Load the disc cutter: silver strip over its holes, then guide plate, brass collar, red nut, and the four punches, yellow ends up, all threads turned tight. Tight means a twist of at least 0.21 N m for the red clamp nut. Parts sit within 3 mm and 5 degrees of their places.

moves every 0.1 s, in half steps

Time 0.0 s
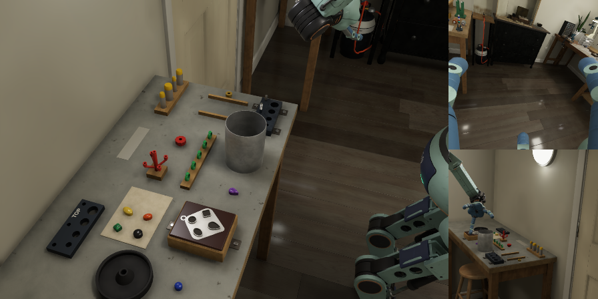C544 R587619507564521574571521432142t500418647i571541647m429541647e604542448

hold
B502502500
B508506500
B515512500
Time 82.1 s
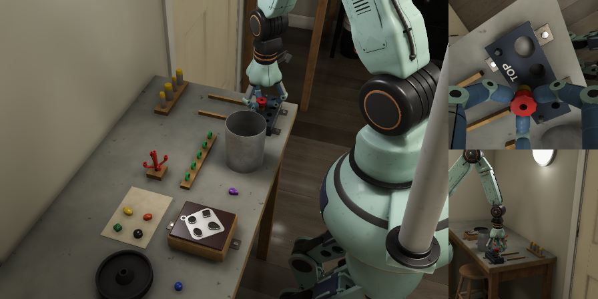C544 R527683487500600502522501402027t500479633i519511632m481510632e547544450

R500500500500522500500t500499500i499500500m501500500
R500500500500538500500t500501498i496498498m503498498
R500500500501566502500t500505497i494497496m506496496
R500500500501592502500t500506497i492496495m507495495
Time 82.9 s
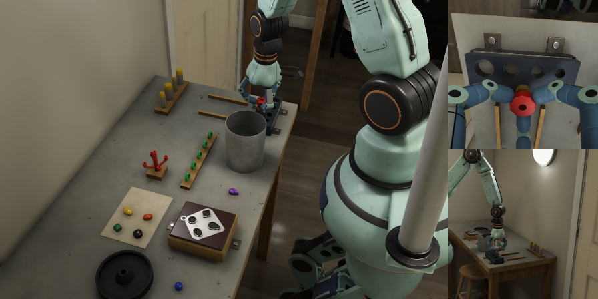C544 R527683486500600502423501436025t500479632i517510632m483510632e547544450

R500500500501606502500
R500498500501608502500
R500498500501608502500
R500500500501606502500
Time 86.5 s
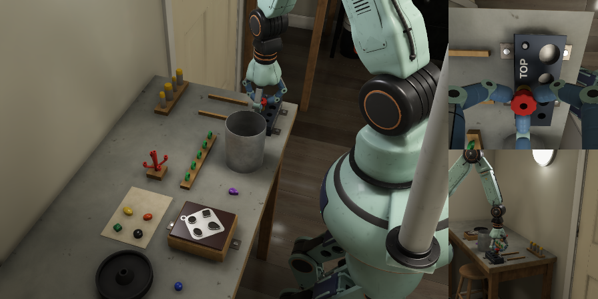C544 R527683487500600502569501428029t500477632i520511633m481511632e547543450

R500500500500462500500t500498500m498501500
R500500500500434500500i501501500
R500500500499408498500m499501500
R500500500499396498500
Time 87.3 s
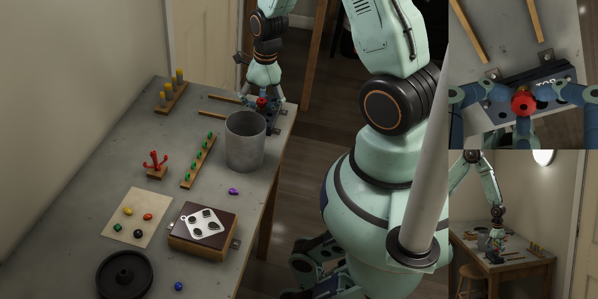C544 R527683487500600502589499546034t500475632i521512633m479512632e547544450

R500500500499394498500
R500500500499392498500
R501500502500392500500
R500500500499396498500
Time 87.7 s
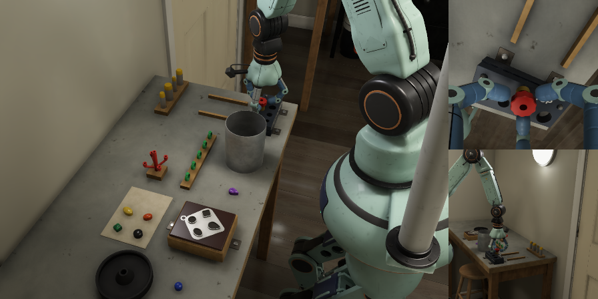C544 R527683487500600502529498596034t500475632i521512633m479512632e547543450

R500500500499394498500
R500500500499392498500
R500500500499392498500
R500500500499394498500
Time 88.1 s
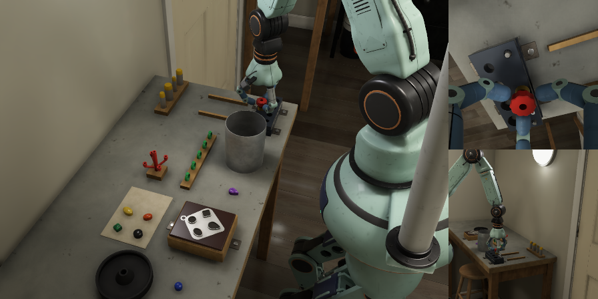C544 R527683487500600502450499587034t500475632i521512633m478512632e547544450

R500500500500396500500
R500500500500394500500
R500500500499394498500
R500500500501394497500
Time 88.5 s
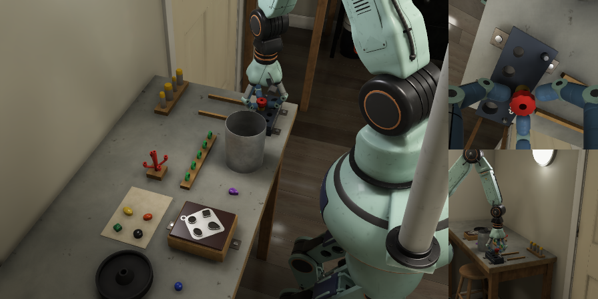C544 R527683487500600501403499525034t500475632i521512633m479512632e547544450

R500500500501394497500
R500500500499396498500
R500502500499396498500
R500502500500392500500
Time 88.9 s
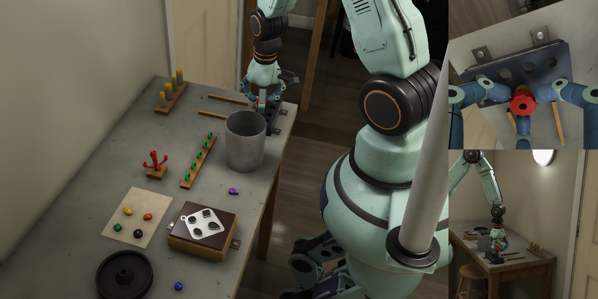C544 R527683487500600502414501449034t500475632i521512633m479512632e547544450

R500500500500392500500
R500500500499396498500
R500500500501392497500
R500500500501394497500
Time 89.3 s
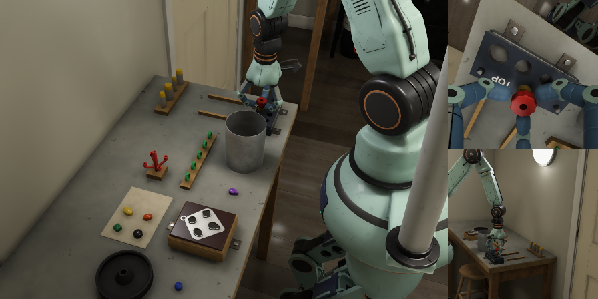C544 R527683487500600502477502403034t500475632i521512633m479512632e547544450

R500500500500400500500
R500500500500438500500
R500500500500478500500
hold
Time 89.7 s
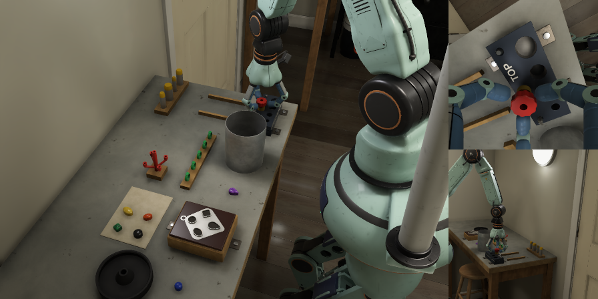C544 R527683487500600502525502403034t500475632i521512633m478512632e547544450

hold
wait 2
R502500499
R502502499
hold
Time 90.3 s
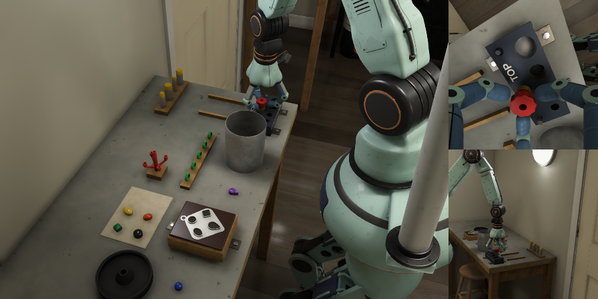C544 R527683486500600502525502403034t500475632i521512633m478512632e547544451

hold
hold
R500500500500502500500t500505500i495498500m504498500
R500500500500504500500
R500500500500506500500t500505500i495498500m504498500
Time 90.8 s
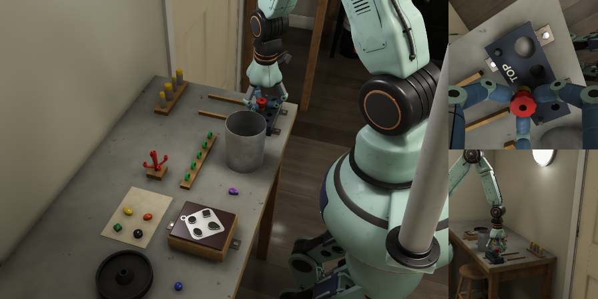C544 R527684487500600502523502403028t500478633i519511633m481511632e547544451

R500500500500510500500t500499500i498499500m504498500
R500500500500522500500t500500499i498498498m501499499
R500500500500538500500t500502498i495497496m504497497
R500500500500566500500t500505497i492496495m506496495
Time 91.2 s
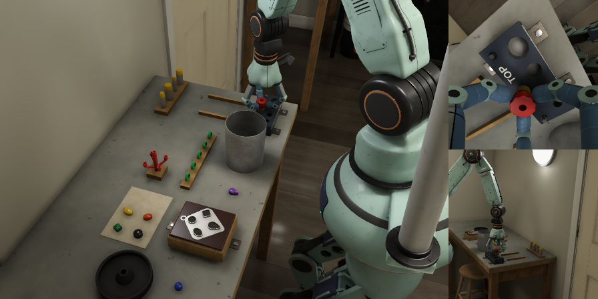C544 R527684486500600502507502400026t500478632i518510633m482511632e547544451

R500500500501592502500t500504498i494498497m505496497
R500498500501604502500i494498497
R500498500501606502500t500504498i493497497m505496497
R500500500498608501500i493497496m507495496
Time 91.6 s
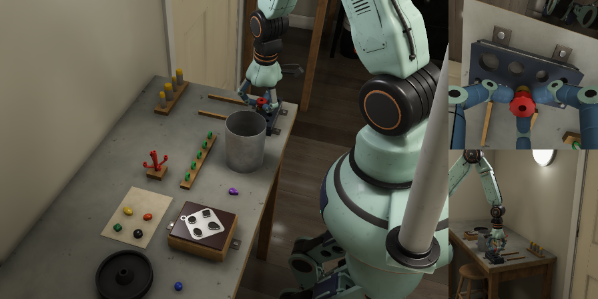C544 R527684486500600502438502421025t500479632i517510632m482511632e547544450

R500498500498608501500t500505497i492496495
R501498502501604502500
R501498502501606502500
R500498500501606502500t500504498i492496496m507495495
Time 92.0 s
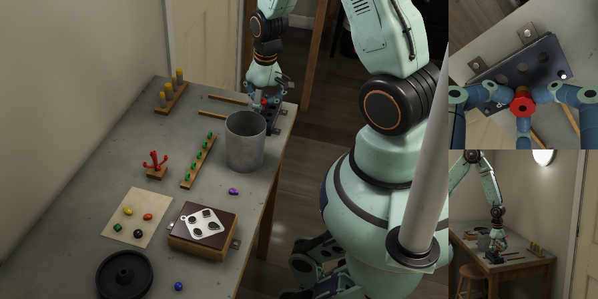C544 R527684486500600502400500491025t500479632i517510632m482511632e547544451

R500498500501606502500
R500498500499606503500
R500498500499606503500
R503498501500606500500
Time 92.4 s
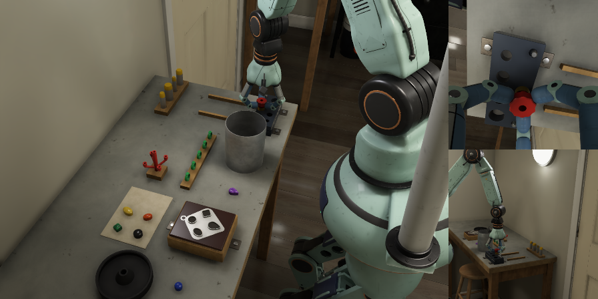C544 R527684487500600502425499566025t500479632i517510633m482510632e547544451

R502498499500606500500
R502498499501608502500
R502498499501608502500
R502498499501608502500
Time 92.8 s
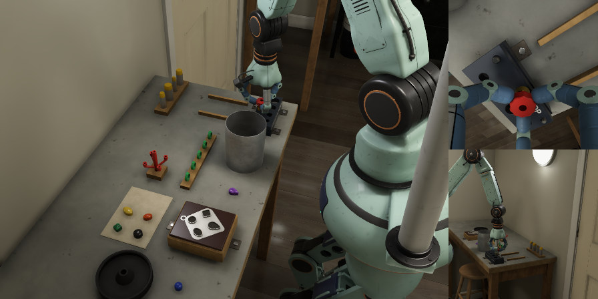C544 R527684487500600502494498600025t500479632i517509633m483511632e547544451

R502498499501608502500
R502498499501606502500m506494495
R501498497501608502500
R501498497501606502500
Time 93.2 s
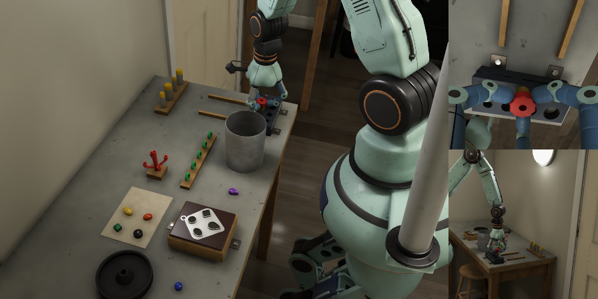C544 R527684487500600502568498574025t500479632i517510633m482510632e547544451

R499498498499606503500
R499498498499606503500
R499498498500606500500
R499498498500608500500
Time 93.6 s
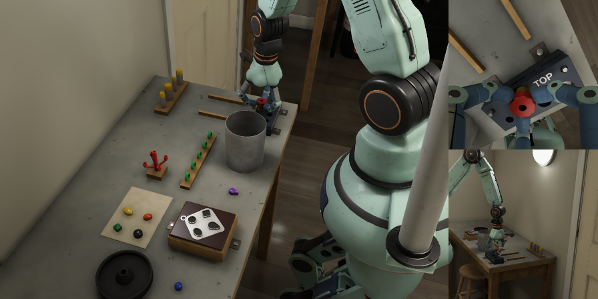C544 R527684487500600501600500503025t500479632i517510633m482510632e547544451

R499498498501606502500
R499498498501604502500
R499498498500600500500
R498498501500564500500
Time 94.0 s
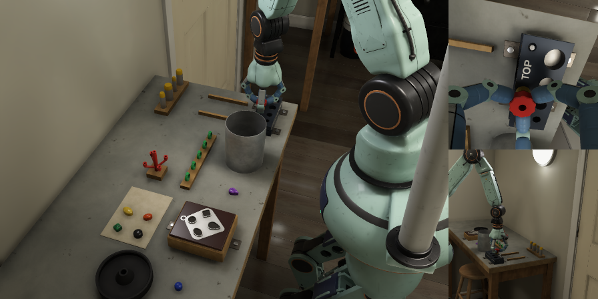C544 R528684487500600501573501431025t500479632i517509633m482510632e547544451

R498498501
hold
hold
R497498499500498500500t500502499i496498498m503497498
R497498499500496500500t500499500i499500500m501500500
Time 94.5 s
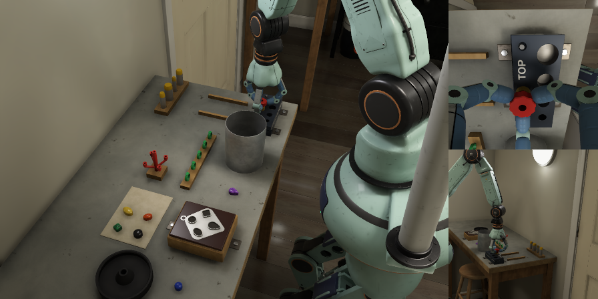C544 R527684487500600501566501425025t500479632i517510633m482510632e547544451

R498498501500494500500t500498500i502501500m498501500
R500498500500490500500t500496500i503502500m497502500
R500500500500478500500
R500500500500462500500t500498500
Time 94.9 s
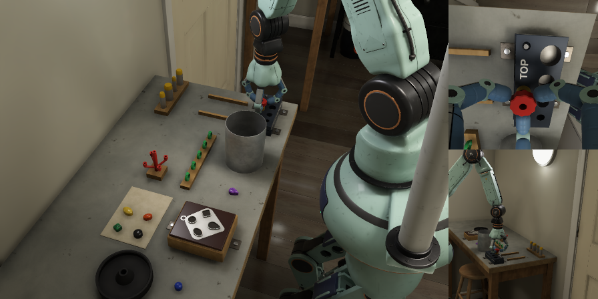C544 R527684487500600502573501431031t500475632i520511633m480511632e547544451

R500500500499432498500i502501500
R500500500501408497500
R500500500500398500500i501501499m499501500
R500500500500392500500
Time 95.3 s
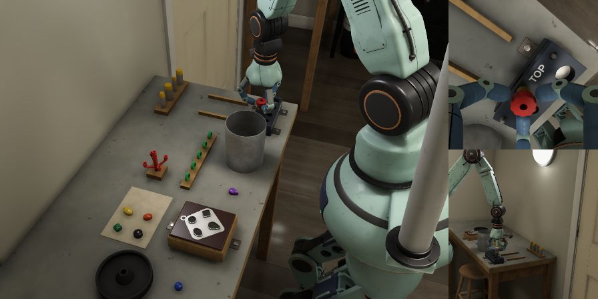C544 R527684487500600502599500486034t500475632i521512633m479512632e547544451

R500500500499392498500
R500500500499396498500
R500502500499394498500
R500502500500392500500
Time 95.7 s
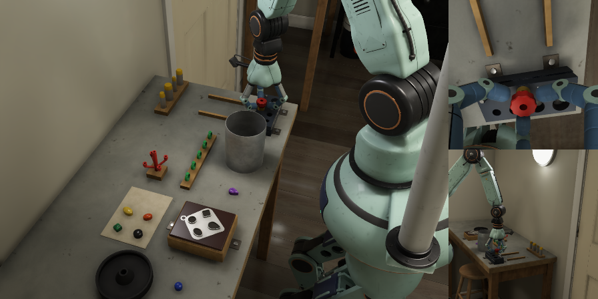C544 R527684487500600501578499562034t500475632i521513632m478513632e547544451

R500500500500394500500
R500500500499394498500
R500500500499396498500
R500500500500394500500
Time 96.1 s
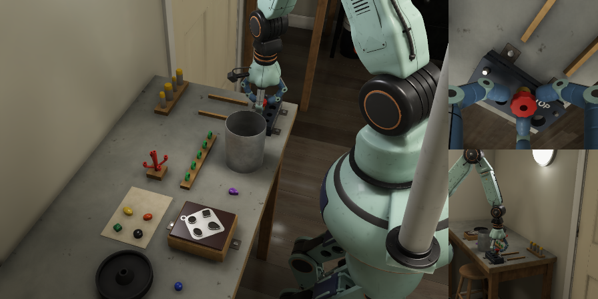C544 R527684486500600501510499600034t500475632i521513632m478513632e547544451

R500500500500394500500
R500500500501392497500
R500500500501394497500
R500500500499396498500
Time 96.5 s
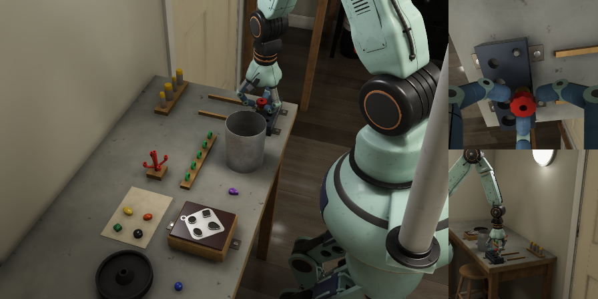C544 R527684487500600502436499577034t500475632i521513632m478513632e547544451

R500500500499394498500
R500500500499394498500
R500500500499394498500
R500500500500394500500
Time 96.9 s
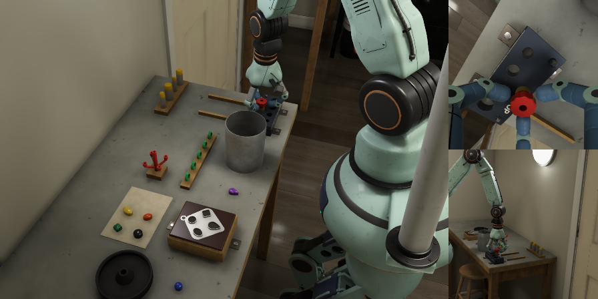C544 R527684486500600501400500507034t500475632i521513632m478513632e547544451

R500500500500394500500
R500500500501394497500
R500500500501396497500
R500500500499394498500
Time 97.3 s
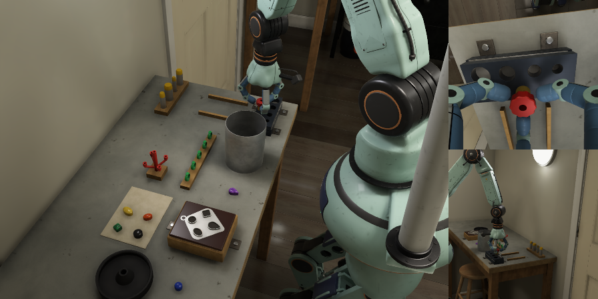C544 R527684487500600502425501434034t500475632i521513632m478513632e547544451

R500500500499392498500
R500502500500394500500
R500502500500392500500
R500500500499402498500
